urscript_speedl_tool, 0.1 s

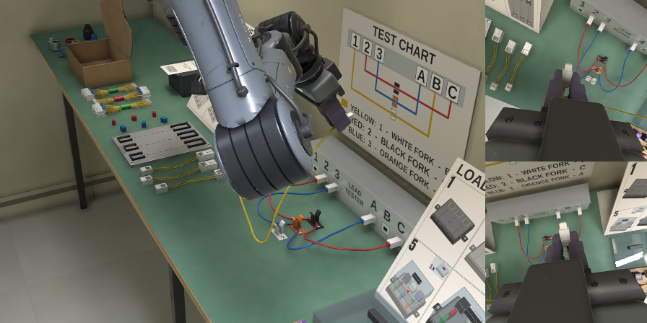R 171 522 1044, 51 83 23, 44 -3 -90, 14. L 2 579 1221, 31 91 27, 69 -2 -73, 14. Base. Camera 829, 0 50 86, 100 0 0

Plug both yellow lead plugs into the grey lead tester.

speedl(in_tool([0.044, 0.052, 0.044, 0.06, -0.01, 0.01]), a=5) # right
rq_move(255) # right
speedl(in_tool([0.218, 0.040, -0.048, -0.18, 0.44, 0.33]), a=5) # left
rq_move(255) # left
set_base([0.000, 0.000, 0.00])
